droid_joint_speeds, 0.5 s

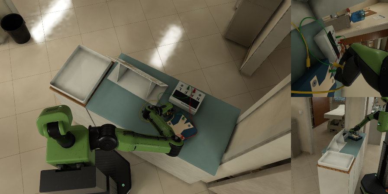R joints -37 71 117 -87 70, 290 -560 957, -30 -56 -77, 78 -61 14, 1, tips 18 34 106, 18 57 108, 6 45 65, -10 42 58. Torso joints 800. Base. Camera -233 -281 2526, 39 -7 -92, -9 -100 3

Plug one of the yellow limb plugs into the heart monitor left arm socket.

[0.45, 0.00, -0.42, 0.70, -1.08, 1.00, -0.001, 0.004, 0.000, -0.001, -0.001, -0.002, 0.000, 0.000, -0.002, 0.000, 0.000, 0.000, 0.000, 0.000, 0.000, 0.000]
